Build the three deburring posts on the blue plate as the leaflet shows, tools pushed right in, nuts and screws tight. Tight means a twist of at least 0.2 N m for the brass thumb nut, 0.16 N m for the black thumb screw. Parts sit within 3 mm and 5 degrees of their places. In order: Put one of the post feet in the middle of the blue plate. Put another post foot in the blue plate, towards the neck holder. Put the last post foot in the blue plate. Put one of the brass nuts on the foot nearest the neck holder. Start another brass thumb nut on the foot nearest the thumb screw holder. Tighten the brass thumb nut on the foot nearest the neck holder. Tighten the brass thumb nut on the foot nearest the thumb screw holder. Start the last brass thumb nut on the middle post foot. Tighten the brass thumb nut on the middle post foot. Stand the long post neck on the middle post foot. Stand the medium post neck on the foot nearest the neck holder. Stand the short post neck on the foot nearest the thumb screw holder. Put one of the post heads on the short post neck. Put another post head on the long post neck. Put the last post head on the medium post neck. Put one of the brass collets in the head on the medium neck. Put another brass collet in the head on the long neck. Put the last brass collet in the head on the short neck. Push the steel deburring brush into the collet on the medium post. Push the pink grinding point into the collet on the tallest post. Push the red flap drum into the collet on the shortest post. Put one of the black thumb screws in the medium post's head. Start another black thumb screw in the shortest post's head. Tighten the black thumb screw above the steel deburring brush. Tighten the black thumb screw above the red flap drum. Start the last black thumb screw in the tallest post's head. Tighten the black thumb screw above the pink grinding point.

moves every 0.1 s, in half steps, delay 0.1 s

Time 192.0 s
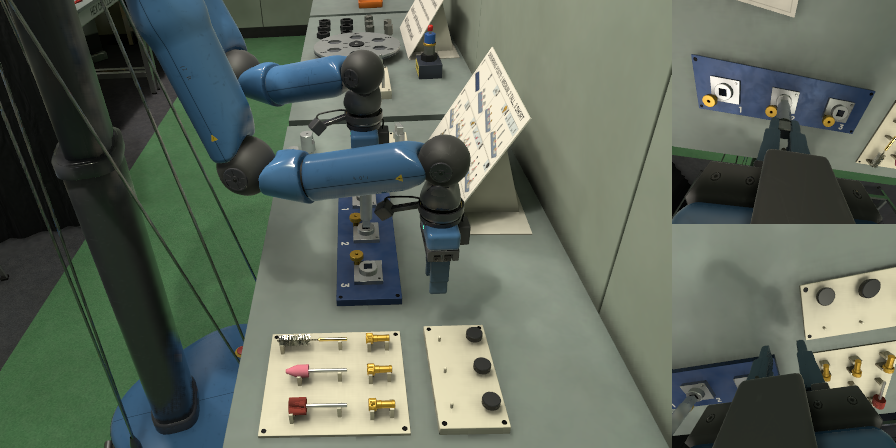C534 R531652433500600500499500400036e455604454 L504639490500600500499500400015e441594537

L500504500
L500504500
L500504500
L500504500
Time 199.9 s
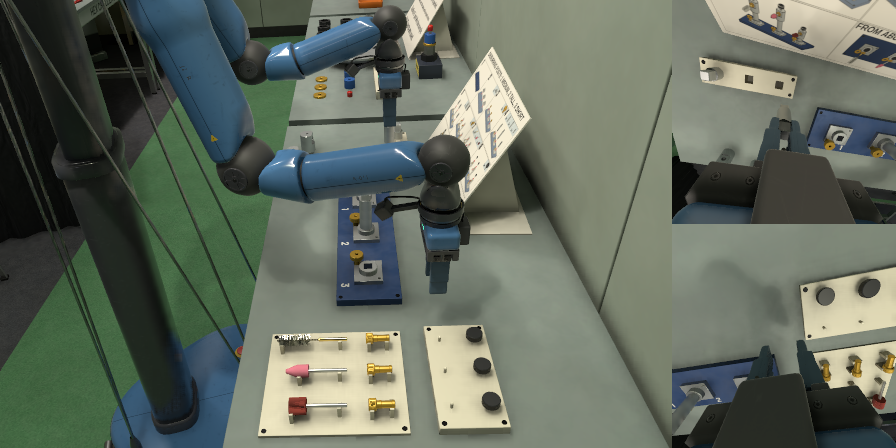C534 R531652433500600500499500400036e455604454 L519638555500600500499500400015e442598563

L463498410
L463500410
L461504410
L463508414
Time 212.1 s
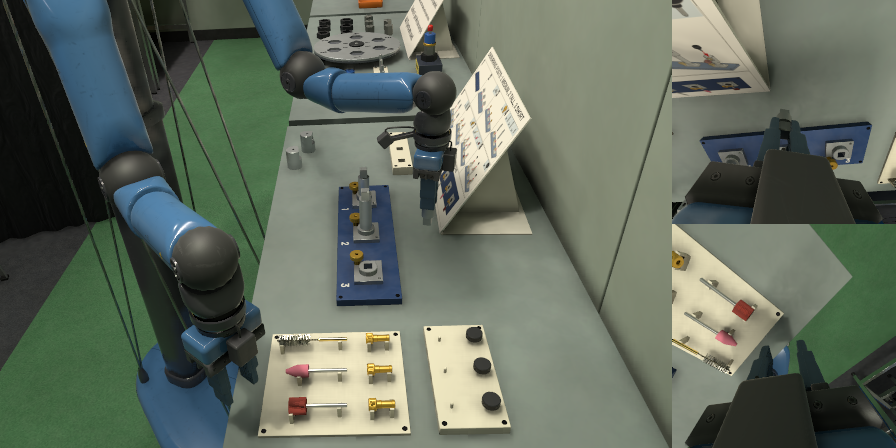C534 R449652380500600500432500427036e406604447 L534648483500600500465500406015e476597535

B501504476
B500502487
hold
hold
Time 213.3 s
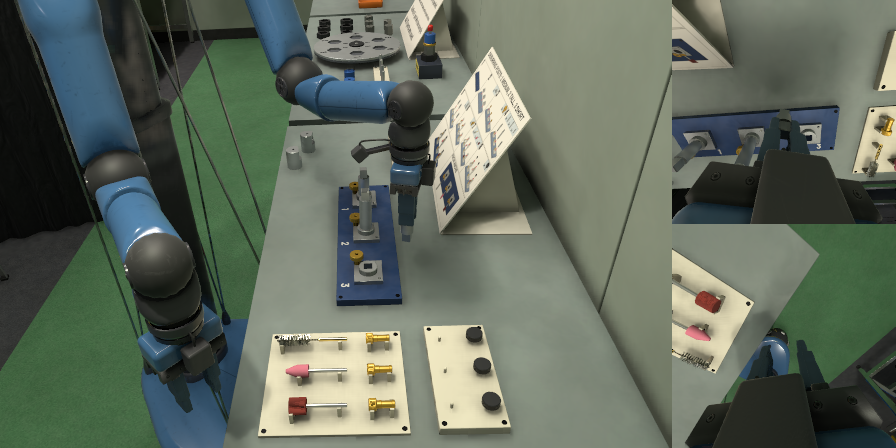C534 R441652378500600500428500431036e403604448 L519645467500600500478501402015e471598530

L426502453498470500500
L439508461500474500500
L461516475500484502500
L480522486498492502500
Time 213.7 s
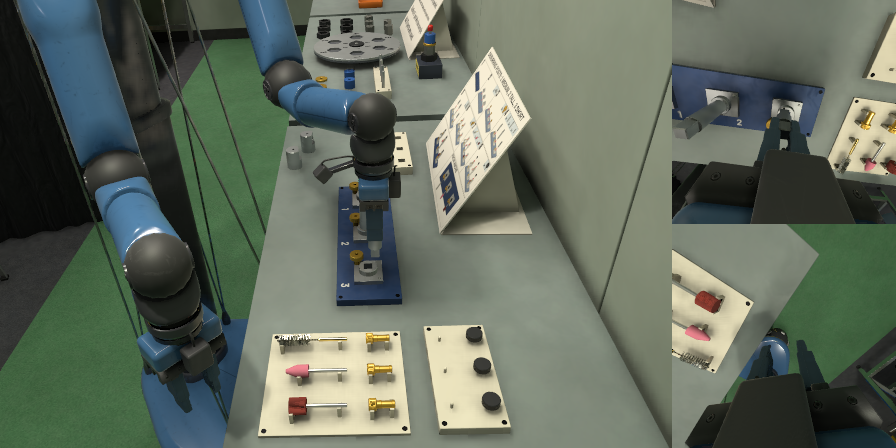C534 R441652378500600500428500431036e403604448 L505647458500600500497500400015e467598528

L494518497
L498512500
L500506500
L500504500
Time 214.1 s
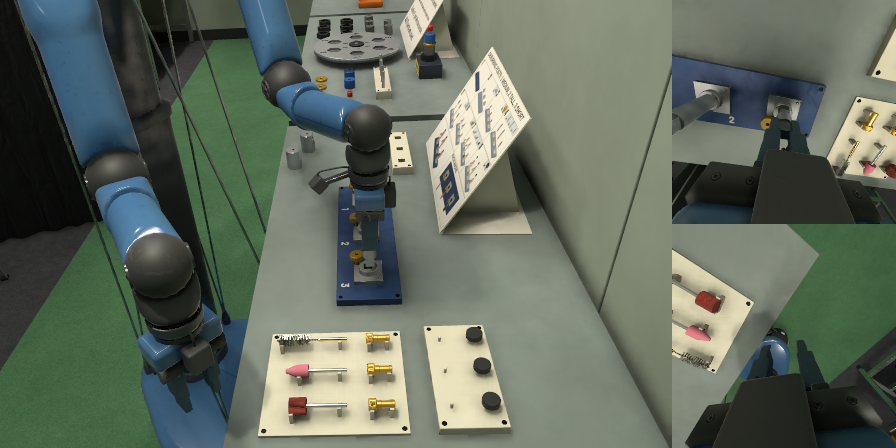C534 R441652379500600500428500431036e403604448 L504650458500600500498500400015e466598528

hold
hold
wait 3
L496498502
L492500503502498498500
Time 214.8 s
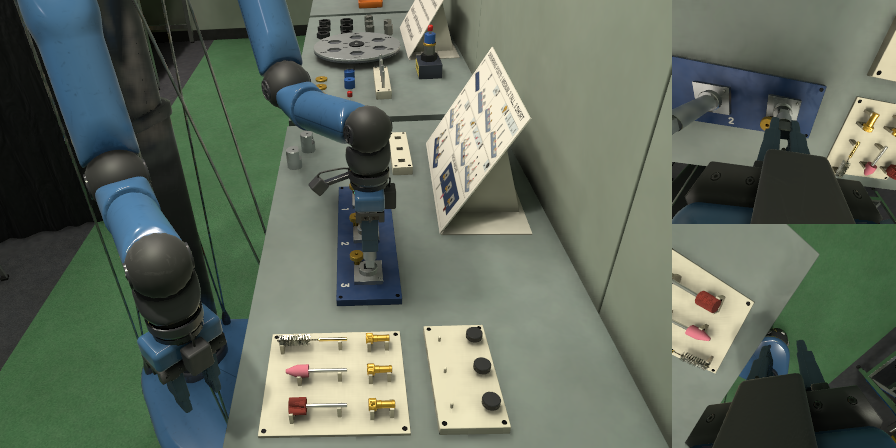C534 R441652378500600500428500431036e403604448 L504651458500600500498500400015e466598528

hold
L498502500
L500504500
L500504500
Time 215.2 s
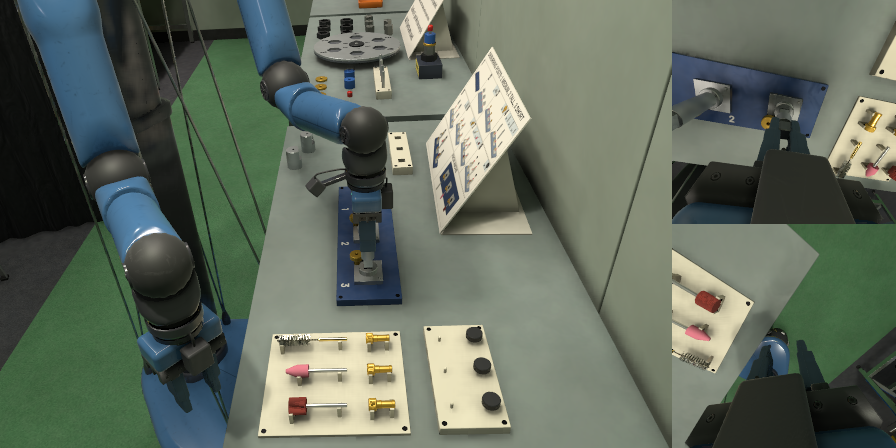C534 R441652378500600500428500431036e403604448 L503651458501600500499500400015e466598528

L500504502
L500506502
hold
hold
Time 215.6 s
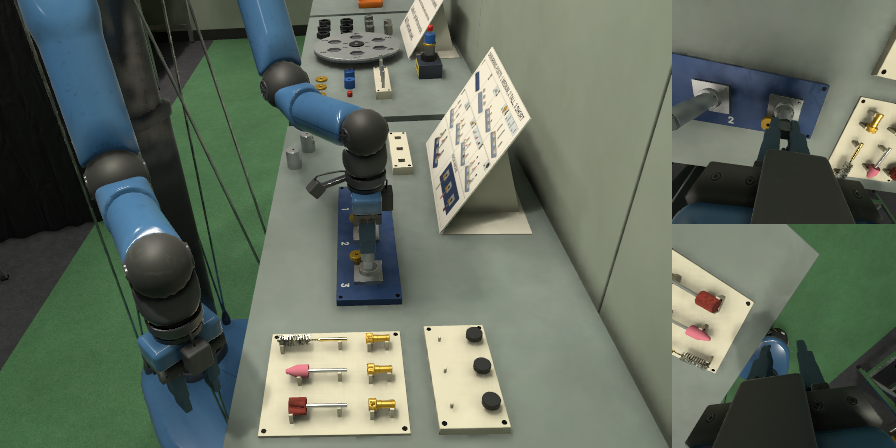C534 R441652378500600500428500431036e403604448 L503652458501600500499500400015e466599528

hold
L500508500
L500516500500500500500
L500518500
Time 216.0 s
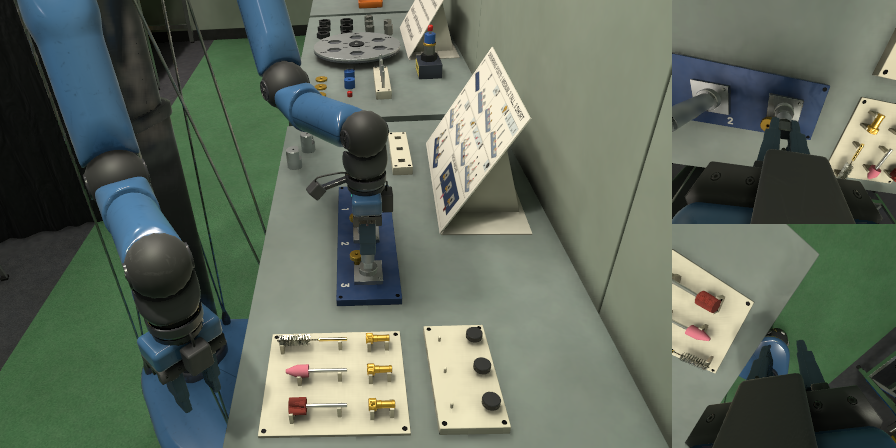C534 R441652378500600500428500431036e403604448 L503654458501600500499500400015e466599528

L500516500
L500510502
hold
hold
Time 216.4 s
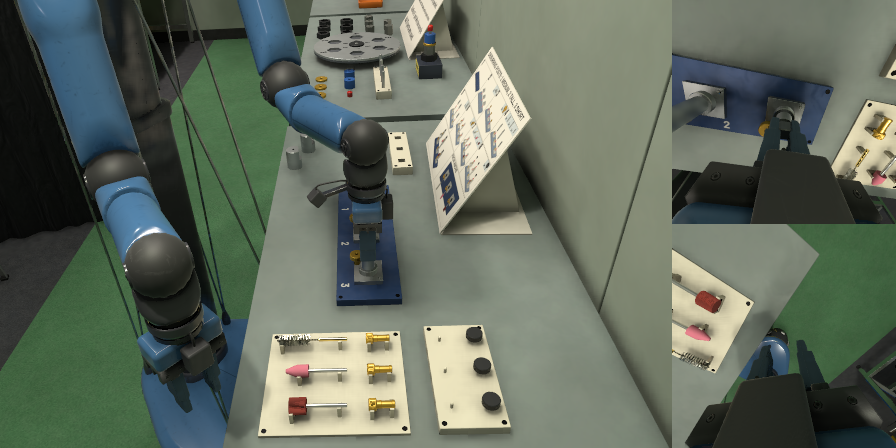C534 R441652378500600500428500431036e403604448 L503656458500600500499500400015e466599529

L500502500500500500540
L500502500500500500540
L500502500500500500540
L500500500500500500540
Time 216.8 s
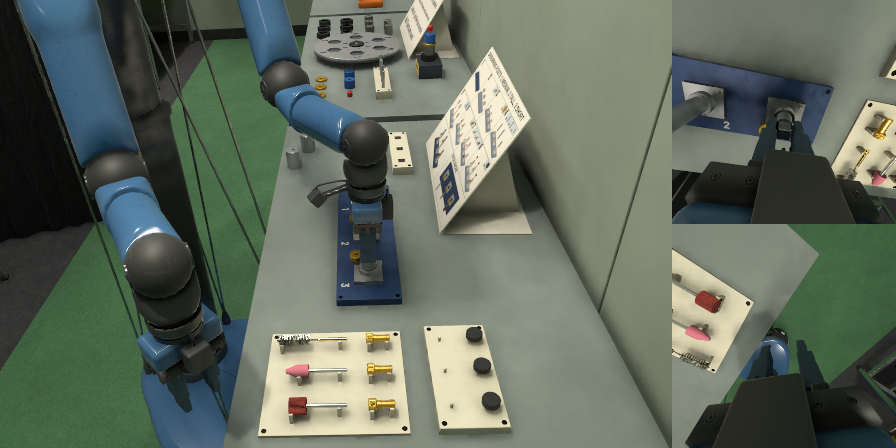C534 R441652379500600500428500431036e403604448 L504657458500600500499500400038e466599529

L500498500500500500527
hold
hold
hold
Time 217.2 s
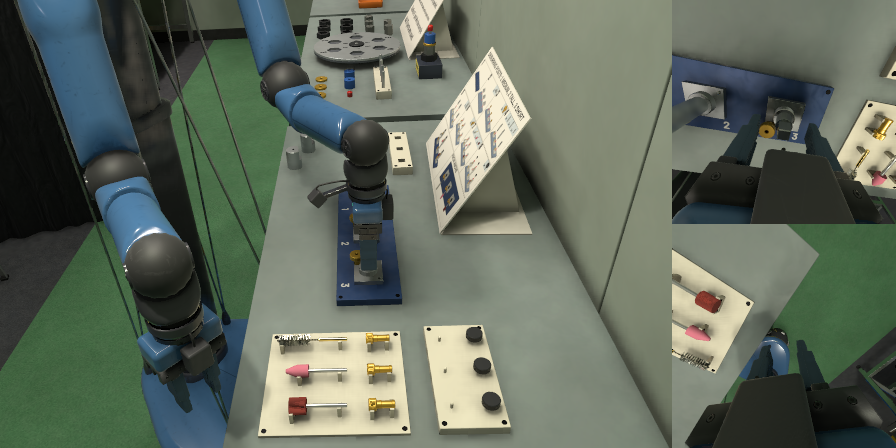C534 R441652378500600500428500431036e403604448 L504657458500600500499500400065e466599529

L508498499
L522498499
L534498502
L541496507500502500500
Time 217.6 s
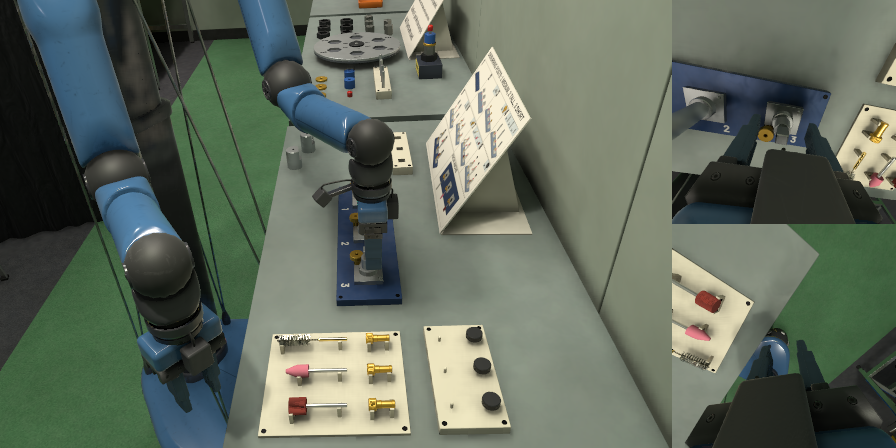C534 R441652378500600500428500431036e403604448 L508656458500600500499500400065e468598527

L539494523500506500500
L532496550500514500500
L525498576500522500500
L523498592500528500500
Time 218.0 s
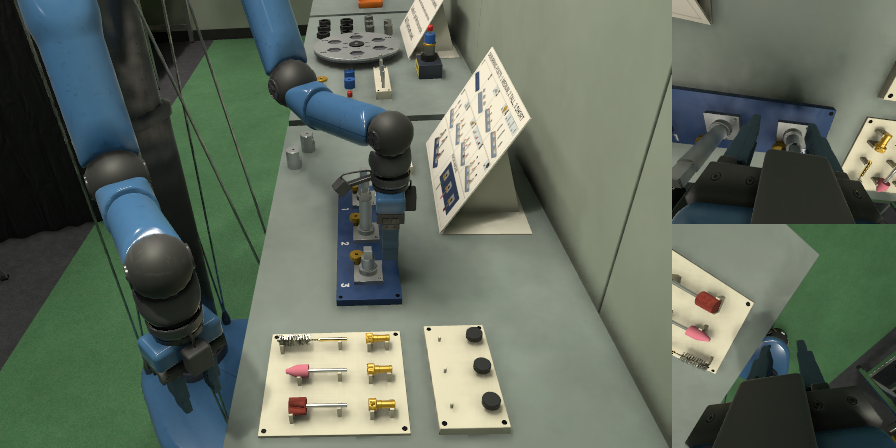C534 R441653378500600500428500431036e403604448 L516655468500600500489500401065e469600533

L522498600500530500500
L520498602502530500500
L520498602502530498500
L520498602502530500500
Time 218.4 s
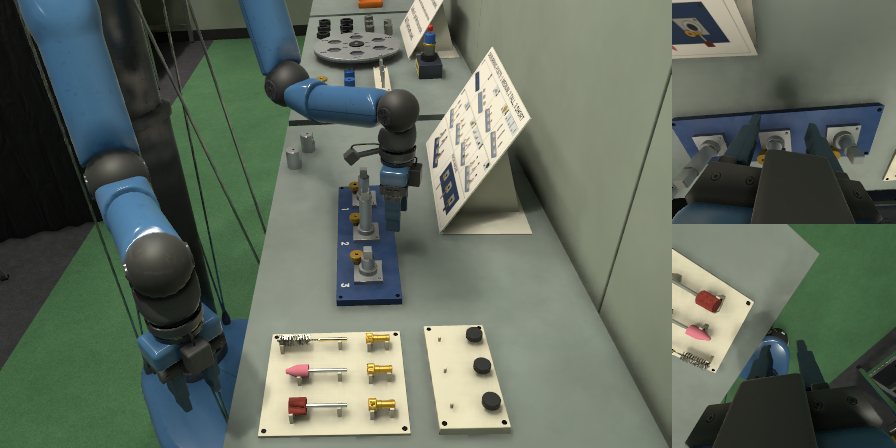C534 R441652379500600500428500431036e403604448 L521655491500600500466500406065e464604547

L520498602502530500500
L522498602500530500500
L522500602500530500500
L522498602502528500500
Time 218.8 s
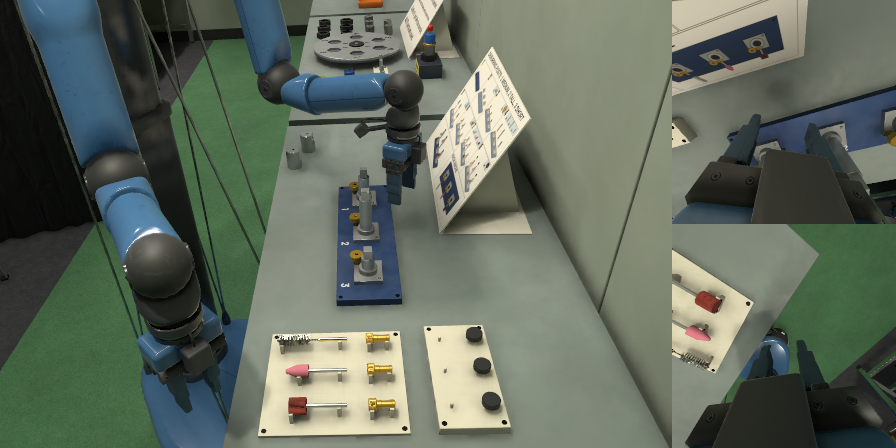C534 R441652378500600500428500431036e403604448 L525655513500600499445499416065e458606556

L522498602502530500500
L520498602502530500500
L522498602502530498500
L522498602502530498500
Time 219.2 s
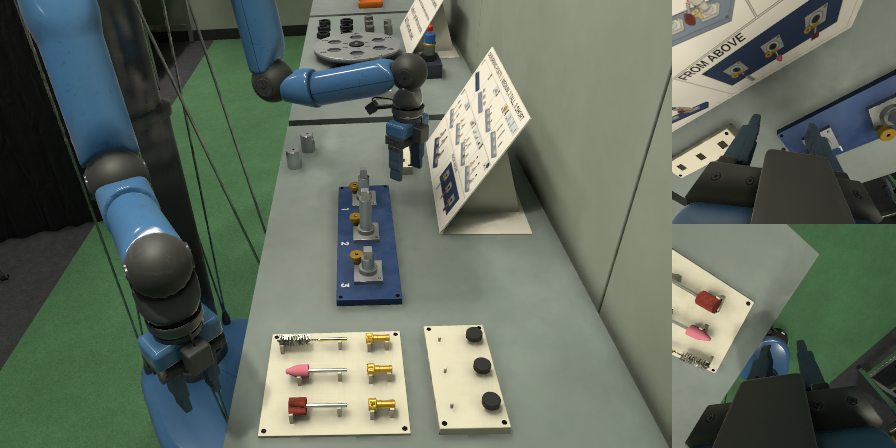C534 R441652378500600500428500431036e403604448 L530654536500600499428500431065e455607560

L522498602502530500500
L522498602502530500500
L524498602502530500500
L524498602502530500500
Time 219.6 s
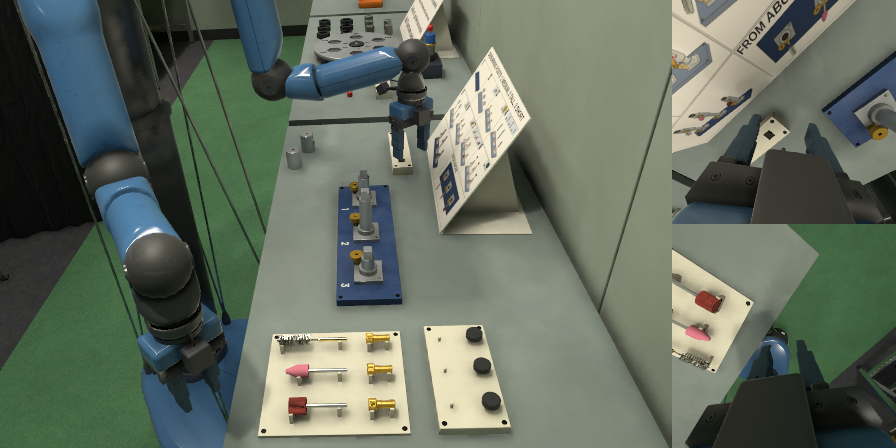C534 R441652378500600500428500431036e403604448 L535654558500600499414500449065e456607562

L522498602502530500500
L522498602502530500500
L525498604502530500500
L525498604502530500500
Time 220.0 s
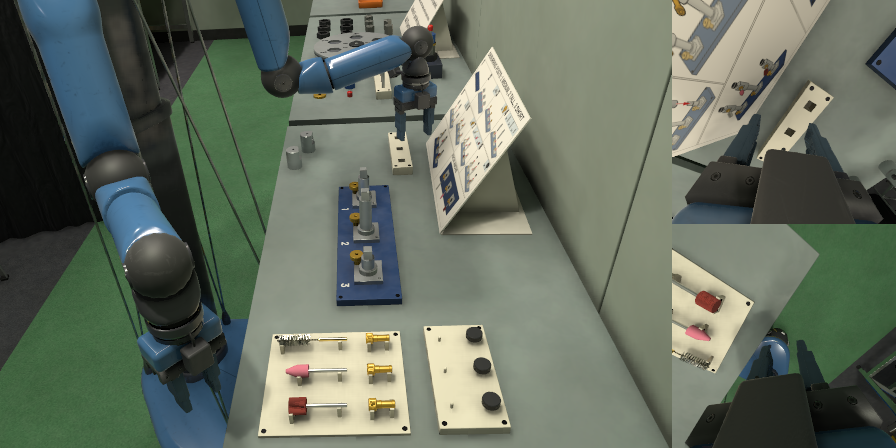C534 R441652378500600500428500431036e403604448 L540653581500600500404500471065e462606566

L525498604502528500500
L525496604502530498500
L532496599502530498500
L543496589502528500500
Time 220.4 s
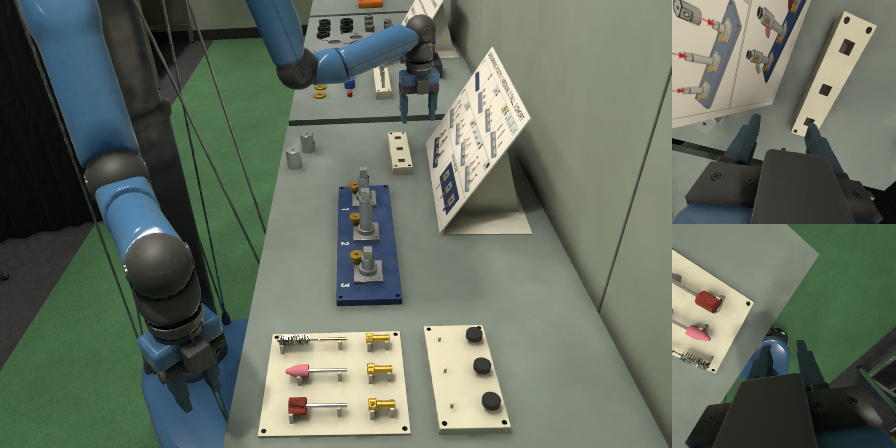C534 R441652379500600500428500431036e403604448 L546653603501600500400501493065e472603573

L563498569502522500500
L582498542502516500500
L590498515502510500500
L592500491
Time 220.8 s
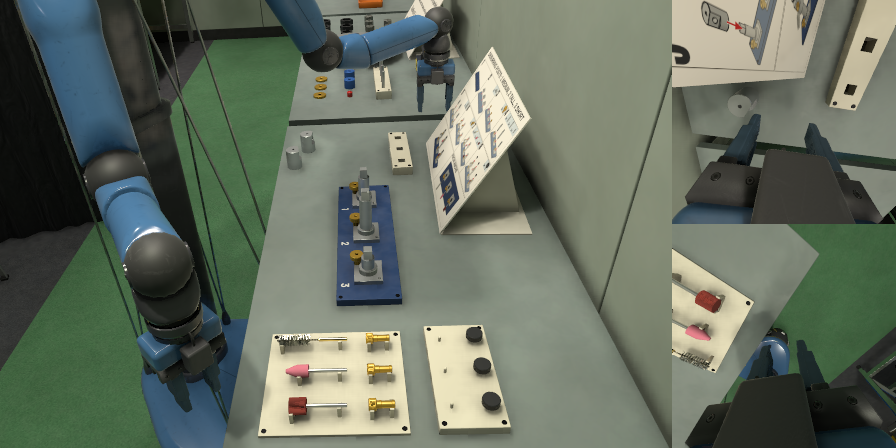C534 R441652379500600500428500431036e403604448 L562653613500600500400500506065e488595581

L574506483
L549514486
L523516493
L508512497
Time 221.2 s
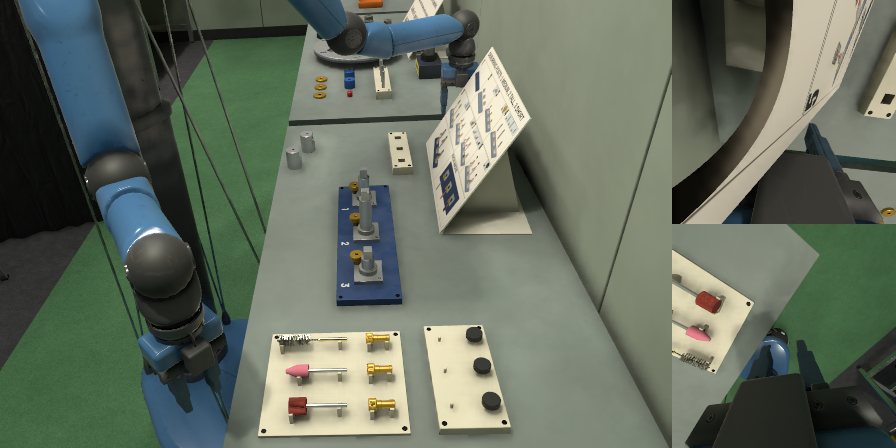C534 R441652378500600500428500431036e403604448 L573656610500600501400500507065e499589582

L502508500
hold
L500502500
hold
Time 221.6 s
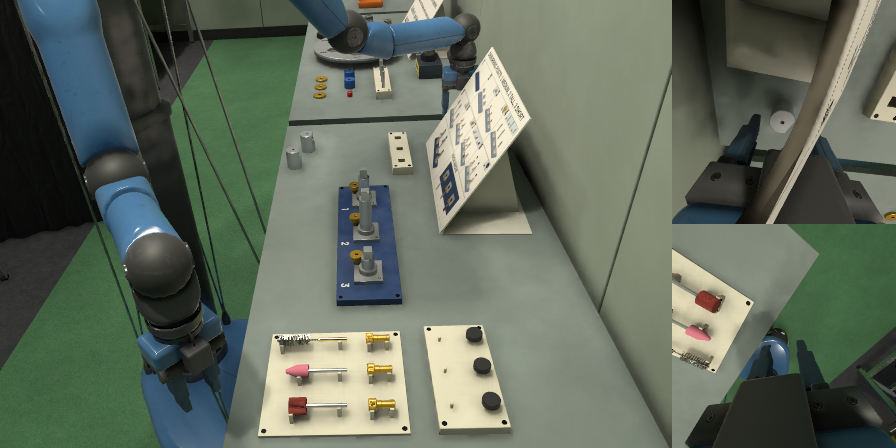C534 R441652379500600500428500431036e403604448 L573657610500600501400500506065e499588582

L500500500
hold
hold
L500512500
L500528498
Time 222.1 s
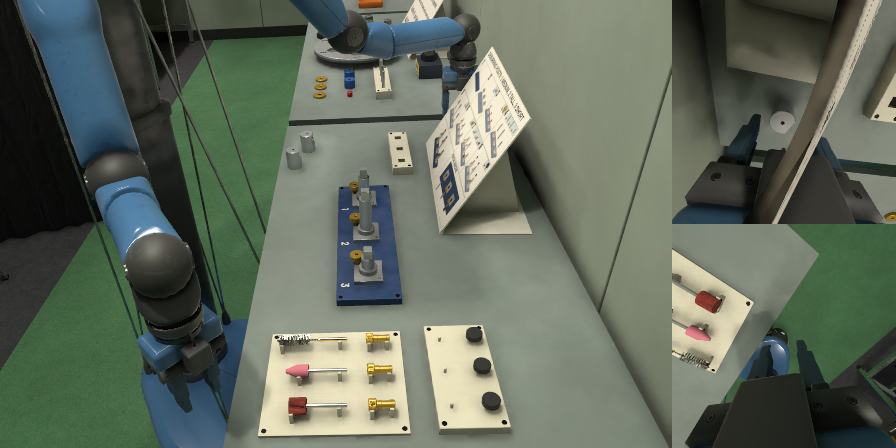C534 R441652379500600500428500431036e403604448 L574659610500600501400500506065e499588582

L502542498498502500500
L504550498
L502544498
L500532498
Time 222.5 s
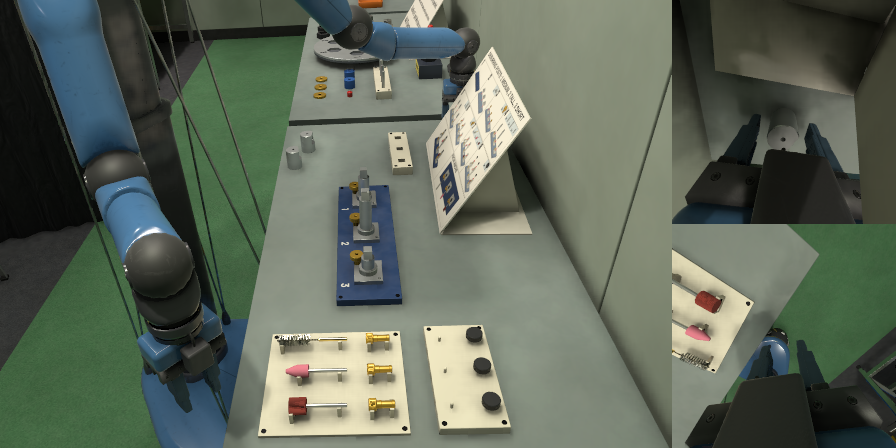C534 R441652379500600500428500431036e403604448 L574668610500600500400500507065e502586583

L500516500
L500504500
hold
hold
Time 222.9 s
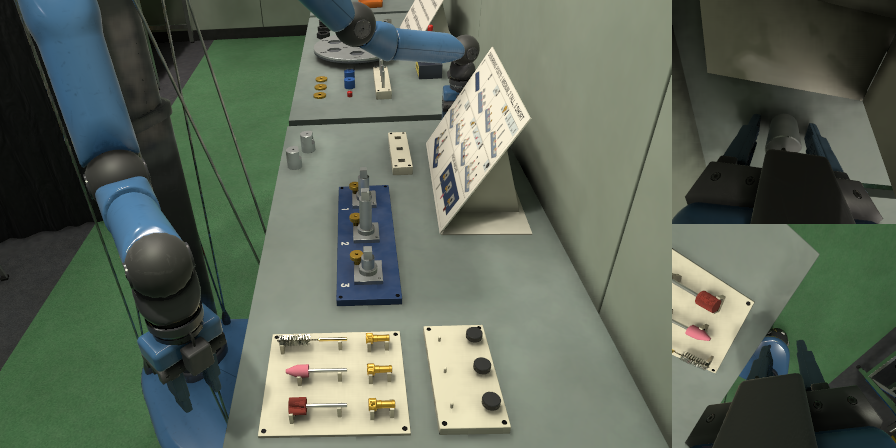C534 R441652378500600500428500431036e403604448 L574670610500600500400500507065e503585584

L500498500500500500460
L500500500500500500460
L500500500500500500460
L500498500500500500460
L500498500500500500460
